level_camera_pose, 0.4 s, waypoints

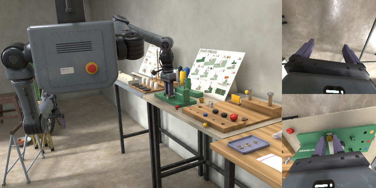R 138 407 1476, 1 100 0, -46 1 89, 28. L -583 595 1513, 0 100 0, -98 0 -19, 94. Base. Camera 1268, -2 26 96, 100 7 0
R534602619501600500454501589028 L354649628500600500402500481094 B500500500

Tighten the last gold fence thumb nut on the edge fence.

R534604619500600500425500566000
